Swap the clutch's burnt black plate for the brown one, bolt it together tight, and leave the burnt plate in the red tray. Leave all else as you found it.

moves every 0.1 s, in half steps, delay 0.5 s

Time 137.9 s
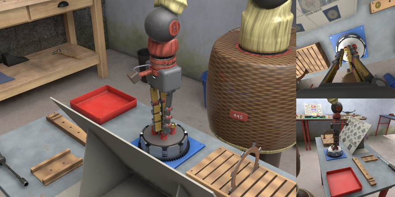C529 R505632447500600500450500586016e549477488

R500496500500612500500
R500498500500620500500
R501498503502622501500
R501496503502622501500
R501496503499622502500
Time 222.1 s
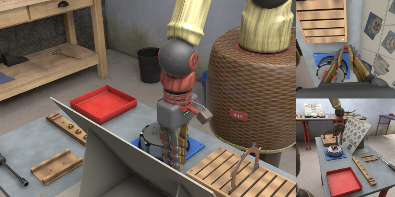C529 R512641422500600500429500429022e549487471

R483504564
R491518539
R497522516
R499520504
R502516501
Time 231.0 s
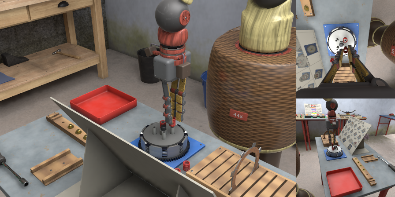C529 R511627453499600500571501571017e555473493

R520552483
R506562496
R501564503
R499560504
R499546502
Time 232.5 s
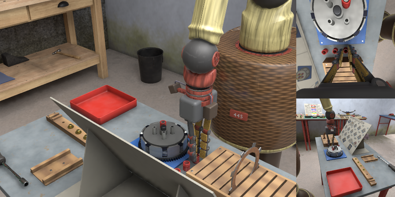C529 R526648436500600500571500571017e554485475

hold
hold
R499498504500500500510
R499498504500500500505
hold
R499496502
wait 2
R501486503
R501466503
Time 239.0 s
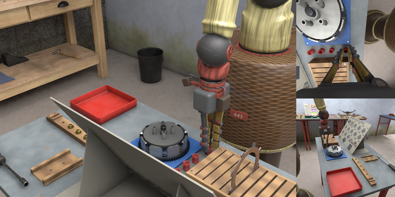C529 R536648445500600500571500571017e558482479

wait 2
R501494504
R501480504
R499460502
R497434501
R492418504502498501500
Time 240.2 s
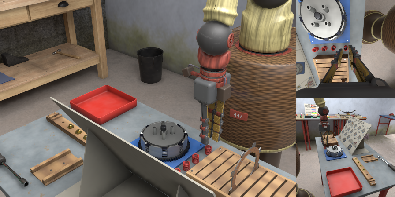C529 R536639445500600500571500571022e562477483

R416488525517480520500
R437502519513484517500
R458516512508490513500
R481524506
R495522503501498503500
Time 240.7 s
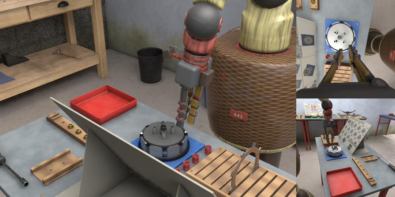C529 R517629450485598510559501581022e563472489

R499516502
R501512503
R501506503
hold
hold
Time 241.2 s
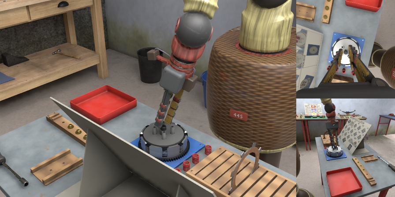C529 R505632453474595516551500586022e559477486

R499498502500500500486
hold
hold
hold
hold
hold
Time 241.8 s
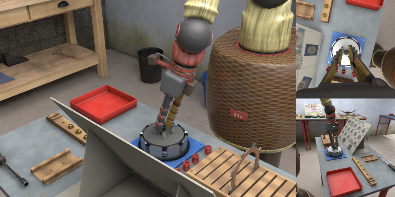C529 R505634453473595516550500587022e557479485

hold
hold
R501498503
hold
R501492503
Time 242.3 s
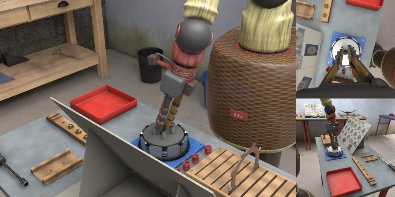C529 R505634453473595516550500587015e557479485

R501482503
R499468502
R499458502
R480462508
R447474521
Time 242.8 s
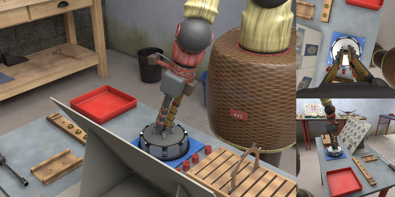C529 R505634453473595516550500587014e557479485

R416490531
R400498537
R395504539
R396502540
R397502538
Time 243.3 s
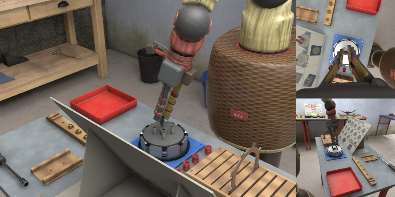C529 R502626454473595515550500587014e560474488

R397500538
R400504537
R403504533
R414506531
R431508526
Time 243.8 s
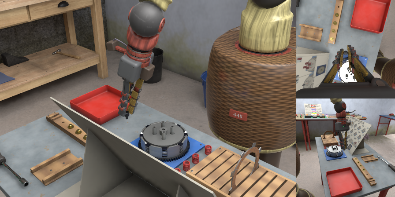C529 R476627463474595516550499587014e546477491

R445514520
R450518517
R452520518
R452522518
R457520515
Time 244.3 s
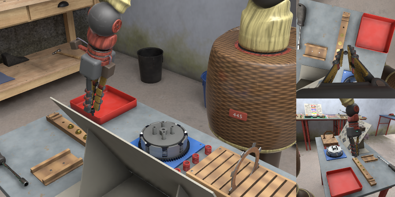C529 R451629471474595516550499586014e531483494

R464514513
R476508509
hold
hold
hold
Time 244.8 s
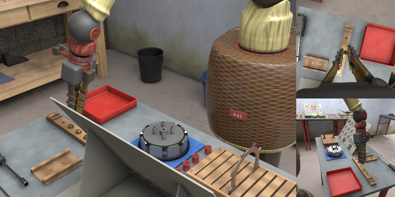C529 R437635476474595516550499587014e521491495

hold
hold
hold
hold
R492500512
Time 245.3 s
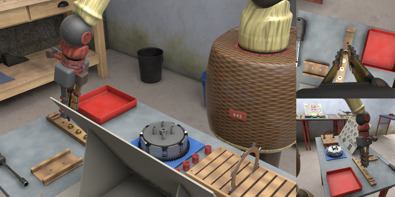C529 R433637478473595516550500587014e517494496

R479504525
R470508534
R468510534
R477512524
R492514510
R501512503
R504508501
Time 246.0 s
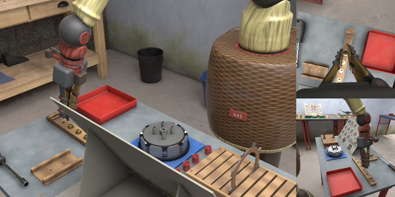C529 R430638480473595516550500586014e516495497

R502502501
R502500501
R502500501
R502502501
hold
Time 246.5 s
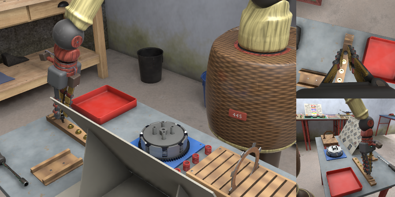C529 R425642485473595516550500587014e512499499

hold
hold
R503498499
R503502499
R503506499
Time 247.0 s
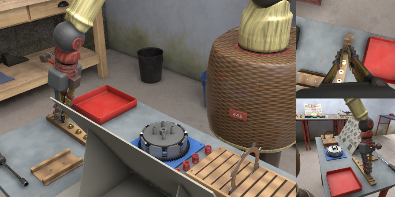C529 R425644485473595516550500587014e511500499

R502506501
hold
hold
hold
R502498501500500500510
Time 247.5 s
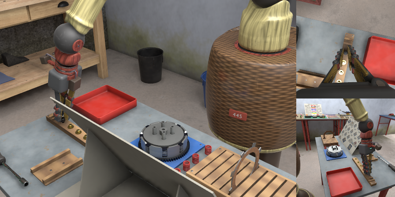C529 R425645485473595516550500587014e511501498

R502498501500500500509
hold
hold
hold
R504496501
hold
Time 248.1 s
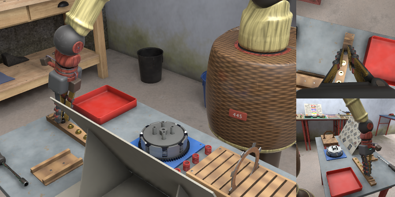C529 R425646485474595516550499587014e510502498

hold
R504470501499500502540
R504440499500500500540
R508410496500500500540
R521404494498502499540
R548424482498504499540
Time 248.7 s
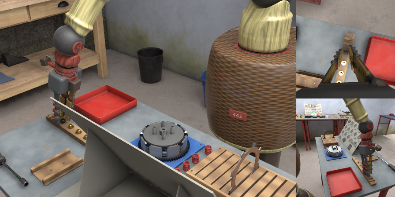C529 R425646485474595516550499587023e510502498

R579454471501504498540
R599482461503504497540
R604492460501506498540
R604496460501508498540
R603496462501506496540
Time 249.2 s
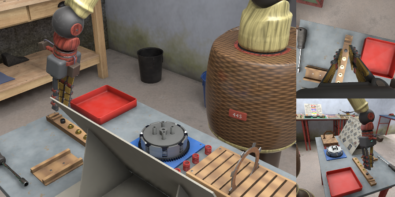C529 R427631484473595515550500586024e517492500

R603496462499506496540
R605498463499506496540
R605498461501506498538
R605498461501506498500
R604498460499506496500
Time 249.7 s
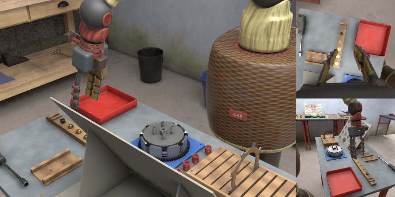C529 R450625475475595517555500584064e531482496

R604498460499506496500
R599500461499506496500
R592506465499506497500
R571520475499504497500
R549536485
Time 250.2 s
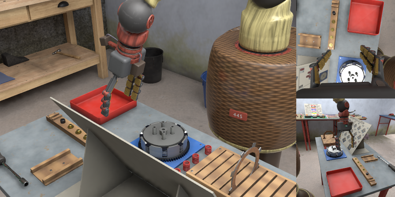C529 R477625465477595519559498581108e545477492

R524548491499502497500
R508554496
R499550502
R499538502
R501522503500500500500
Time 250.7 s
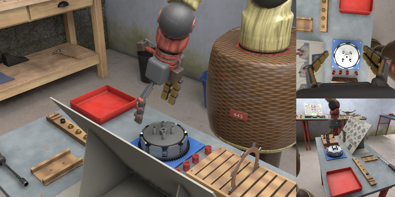C529 R500627456479596520563498578120e555475487

R501512503
R501508503
R501506503
R499502502
hold
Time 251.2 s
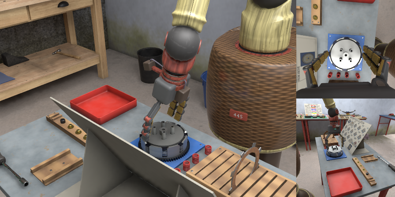C529 R503640454481596520564497577120e551482481

R501498503
hold
hold
hold
R499498504
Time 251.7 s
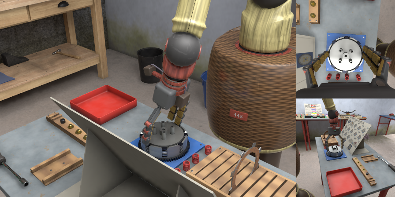C529 R503642454481596520564497577120e550484479

hold
hold
hold
R501498503500500500480
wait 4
R501500504
hold
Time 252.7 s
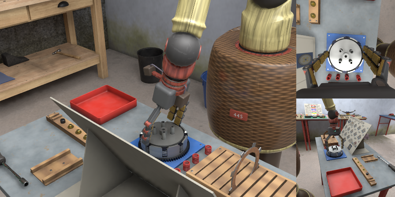C529 R503643455480596520563497577120e550484479

hold
hold
hold
hold
hold
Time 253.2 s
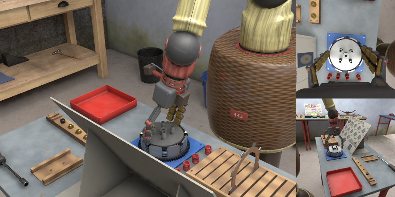C529 R503642454480596519563497577113e550484480

R501494504
R501482504
R499470502
R501462503
R502458501
R505458497
R525468483
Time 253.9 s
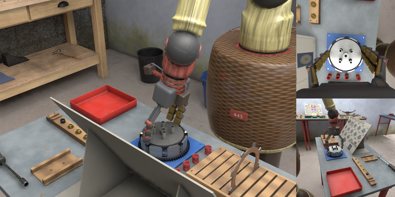C529 R503642455480596520563497577112e550484480

R545480464
R562488451
R572494446
R575498445
R574498446
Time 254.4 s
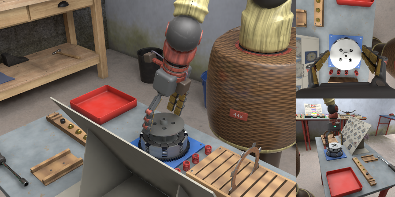C529 R504633454480596520563497577112e554478483

R574498446
R574498446
R572502446
R567508448
R547528465
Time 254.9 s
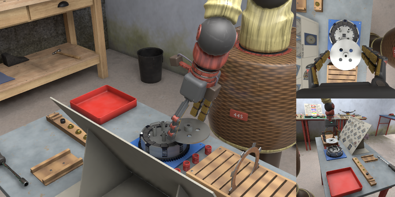C529 R521631441480596520563497577112e563477478

R525546483
R507548498
R501534503
R499518502
R501512503
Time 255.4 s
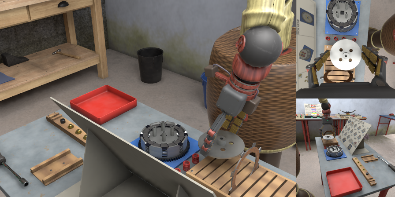C529 R540632426480596520564497577112e572479470

R501510503
R499508504
R499504504
R499502504
hold
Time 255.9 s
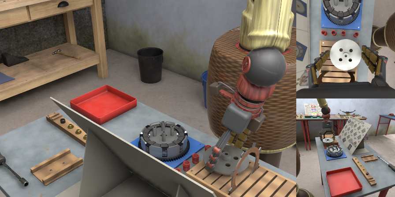C529 R542642425481596520564497577112e572485463

hold
R499502504501500498510
R499502504501500498509
hold
R499502504502500501500
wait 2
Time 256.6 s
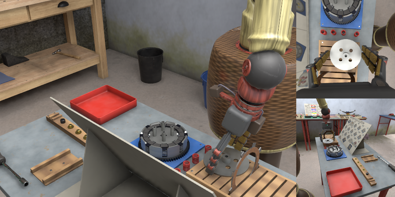C529 R542644425480596519563497577112e571487462

R501490504
R501478504
R499462502
R499446502
R499440502
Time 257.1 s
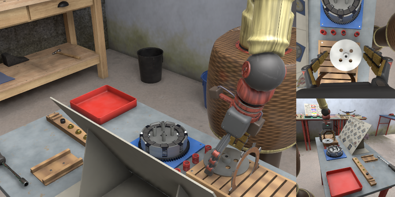C529 R542645425480596520563497577122e571487462

R499440502
R501456504
hold
R499494502
hold
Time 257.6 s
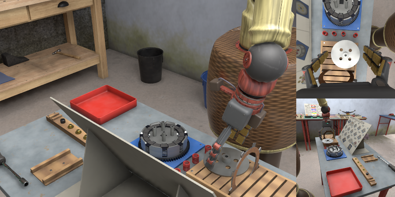C529 R542638425480596520563497577122e572483466

hold
hold
hold
R499496504
hold
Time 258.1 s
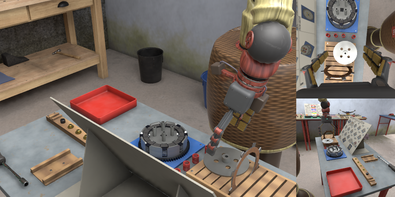C529 R542629425480596520563497577122e574478471

hold
R499496502
hold
R499494504500500500460
R498488506498500499460
R494482511499500497460
R483484526497502497500
R474492542493504496460
R466498554489504494460
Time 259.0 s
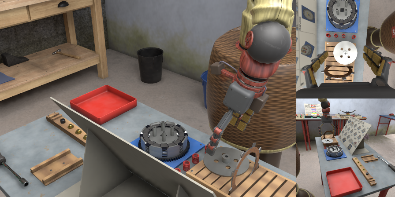C529 R542629425480596520563497577122e574478471

R461498561489504494460
R459496562489504494460
R459496562490504492460
R458496564488504492460
R458498564487504494462
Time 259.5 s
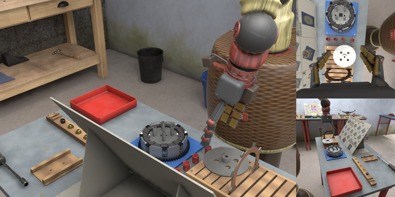C529 R538627431483597516565498576100e572475476

R458498564489506494500
R459496562489506494500
R460496558489504494500
R465500556491504495500
R476512541495502496500
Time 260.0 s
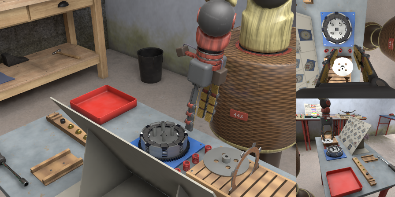C529 R527627447490599506567502574054e566470488

R486522523
R495522509500500500500
R499516504
hold
hold
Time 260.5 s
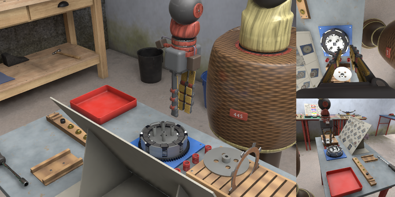C529 R516627462496600497571505571030e560468499

hold
hold
R502498501
hold
R502498501
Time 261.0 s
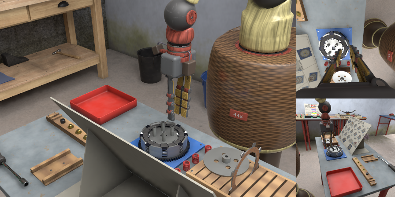C529 R515632463496600496571505571030e556471498

R502498501
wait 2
R501516503
R501532503
R500538500
R498530499
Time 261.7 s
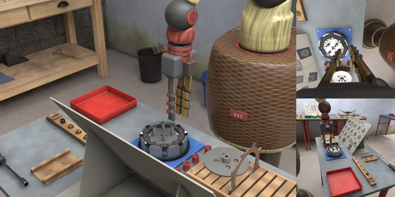C529 R515632463496600497571505571030e556471498

R502522501
R503514503
hold
hold
hold
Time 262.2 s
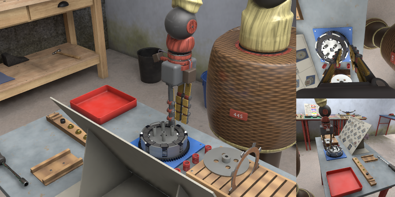C529 R515638463496600497571505571030e552474495

R501502503501500498487
hold
hold
hold
hold
